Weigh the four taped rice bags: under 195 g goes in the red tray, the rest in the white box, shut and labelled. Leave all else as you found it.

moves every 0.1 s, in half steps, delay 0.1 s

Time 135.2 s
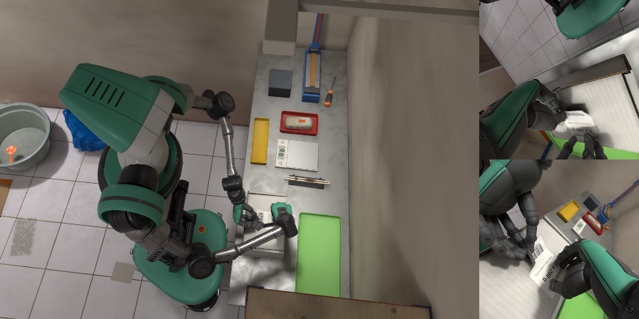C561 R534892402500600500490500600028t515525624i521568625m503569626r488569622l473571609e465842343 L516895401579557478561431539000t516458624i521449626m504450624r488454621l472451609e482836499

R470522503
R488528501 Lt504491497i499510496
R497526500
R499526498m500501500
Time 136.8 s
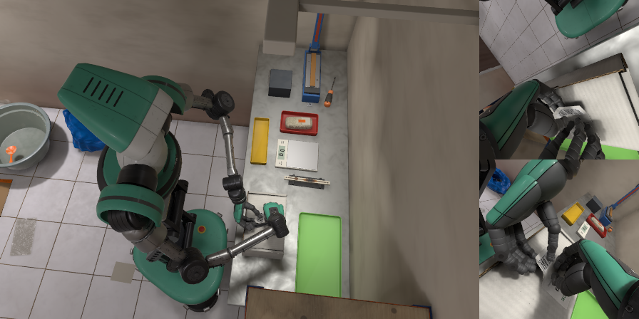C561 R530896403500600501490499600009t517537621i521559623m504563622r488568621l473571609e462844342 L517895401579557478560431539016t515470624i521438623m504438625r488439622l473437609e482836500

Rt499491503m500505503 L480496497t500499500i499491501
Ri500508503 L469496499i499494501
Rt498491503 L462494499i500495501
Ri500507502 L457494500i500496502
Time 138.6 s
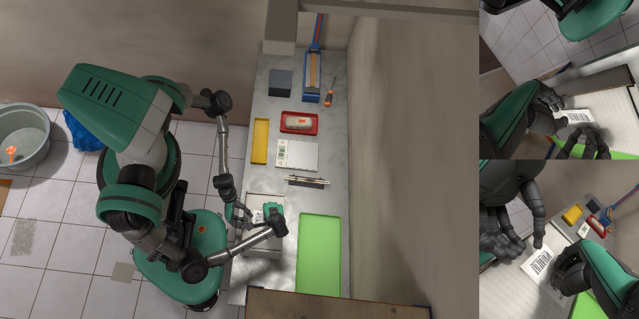C561 R530896403500600501490499600013t518534622i521562624m504564623r488569622l473571609e462844342 L508893402579557478561431539016t515469624i521438625m504438625r488438622l473435609e480837501

R501484494 L476462515t500511500i500489500m500488500r500490500l500490500
R496474498 L470448530501500504500t500516500i500485500m500484500r500488500l500487500
R487472502t499497500m500502500 L470448543506500505500t500517500i500483500m500483500r500485500l500483500
R474488505m500501500 L478454564514494509500t500517500i500483500m500484500r500486500l500484499
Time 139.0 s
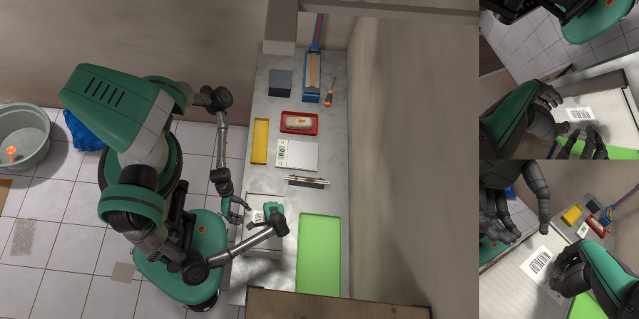C561 R528891403500600500490500600027t515526624i521568626m504568625r488569622l473571609e461844340 L503883409577560479563433538053t515487625i521419625m504418625r488421622l472416610e480834507

R468504504 L492460582523490510500i500489500r500486500
R477520503 L508466600528484511500e504458545
R488528501 L517470608531482511500l500499500e502454546
R498528501 L518474607531482511500l500499500
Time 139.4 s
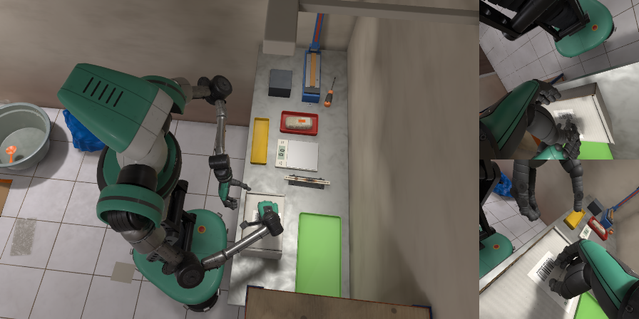C561 R524894403500600500491500600028t515525624i521568626m504568625r488569622l473571609e458846339 L503877426574567496565431533070t515496625i521411625m504411625r488410622l473409609e480826516

R500524500 L515476599528484511500
R499518498 L510482580522488509500
R499516498i500502500 L508486557516490505500
R500500497t500501501m500502501 L507494530
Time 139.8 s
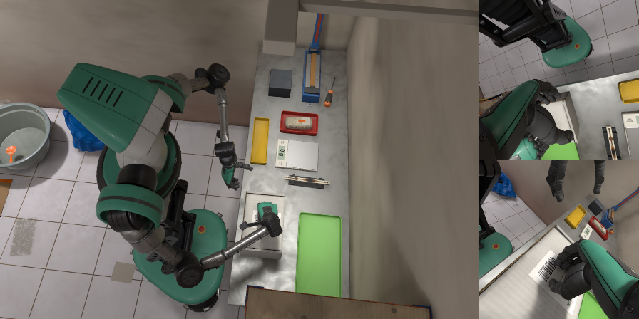C561 R524895403500600500491500600027t515524624i521567625m504567625r488569622l473571609e458846339 L504873443569571512566430527070t515496625i521411625m504411625r488410622l473408608e478820522

R499484498
R493474500
R484474502 L500500500
R470488503
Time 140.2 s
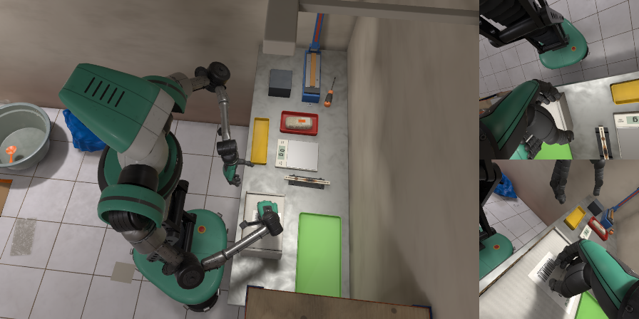C561 R522891403500600500490500600028t515526625i521569625m504569626r488569622l473571609e457846337 L505873444569571514566430527070t515496625i521411625m504411625r488410622l473408608e478820523

R462504503m500499500
R472518503
R487528502
R497528500
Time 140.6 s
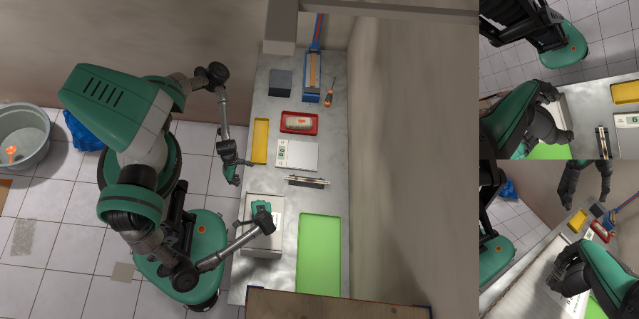C561 R517895404500600500490500600028t515526625i521569625m504568625r488569622l473571609e453847336 L505873444569571514566430527070t515496625i521411625m504411625r488410622l473408608e478820523

R498524501
R499518498t500500499m500501500
R499514498
R499500498
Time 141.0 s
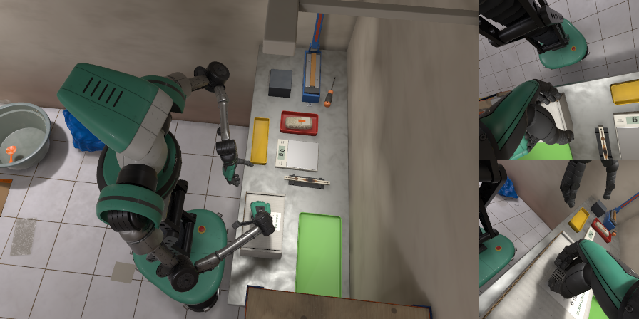C561 R517896404500600500491500600028t515525624i521569625m504567625r488569622l473571609e453847336 L505873444569571514566430527070t515496625i521411625m504411625r488410622l473408608e478820523

R500480497t499501500
R502458499m500502501
R501442494t500497500i500503500m500504500r500504500l500504500
R500444470498500497500t500491500i500509500m500509500r500510500l500509500
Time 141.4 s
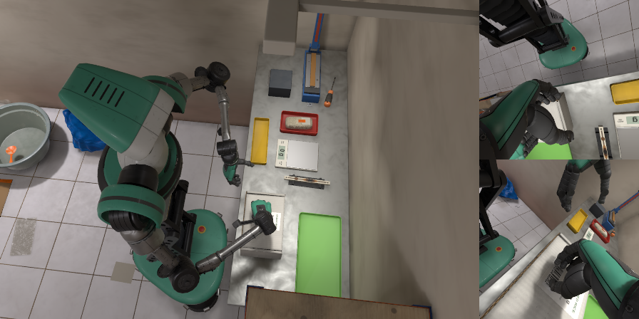C561 R518889404500600500491500600030t515525624i521569625m504570625r488570622l473572609e454846335 L505873444569571514566430527070t515496625i521411625m504411625r488410622l473408608e478820523

R503450438494504495500t500487500i500513500m500513500r500512500l500511500
R506454418492506493500r500510500
R506456415492506493500t500494500m500505500l500505500
R506458415492506493500
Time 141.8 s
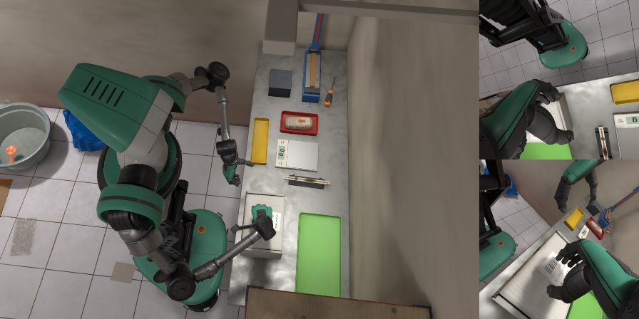C561 R519878387505600495494505600055t515512624i521582625m504582625r488583622l473584609e451842326 L505873444569571514566430527070t515496625i521411625m504411625r488410622l473408608e478820523

R505460424492506493500
R503472450
hold
hold
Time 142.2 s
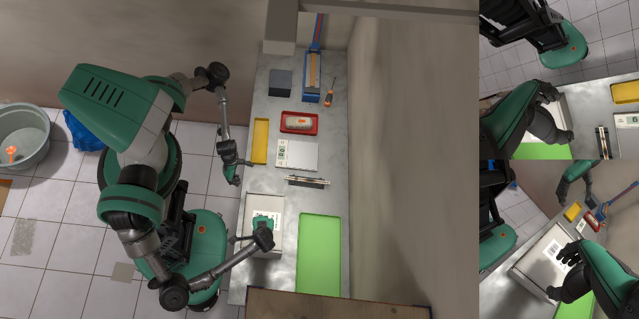C561 R520874379507599492497508600056t515512624i521582625m504582625r488583622l473585609e449839320 L505873444569571514566430527070t515496625i521411625m504411625r488410622l473408608e478820523

hold
R500500500
hold
hold
L496498498
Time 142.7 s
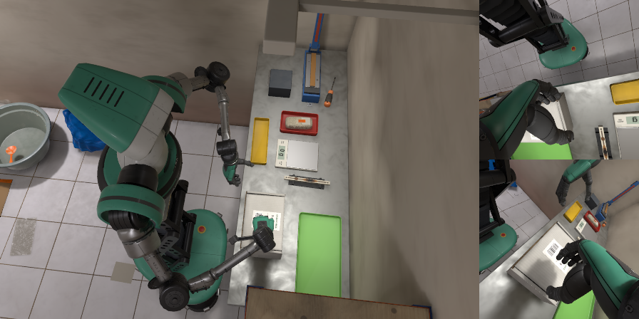C561 R520874379507599492496508600056t515512624i521582625m504582625r488583622l473585609e449839320 L505873444569571514566430527070t515496625i521411625m504411625r488410622l473408608e478820523

L494498499
hold
hold
hold
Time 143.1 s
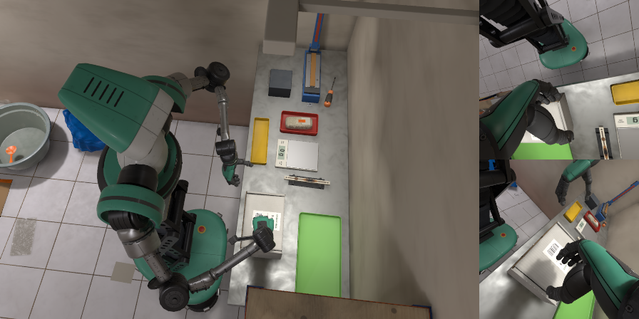C561 R520874379507599492496508600056t515512624i521582625m504582625r488583622l473585609e449839320 L504873444569571514566430527070t515496625i521411625m504411625r488410622l473408608e478820523

hold
R500500500
hold
hold
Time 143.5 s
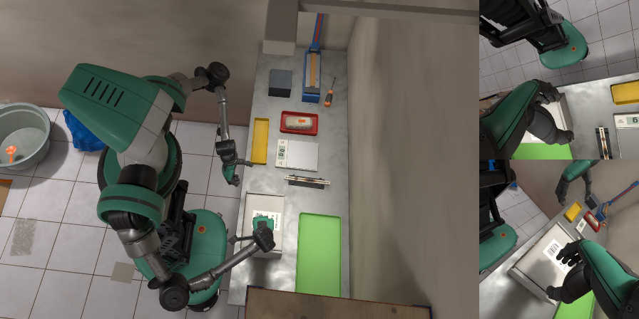C561 R520874379507599492496508600056t515512624i521582625m504582625r488583622l473585609e449839320 L504873444569571514566430527070t515496625i521411625m504411625r488410622l473408608e478820523

hold
hold
hold
hold
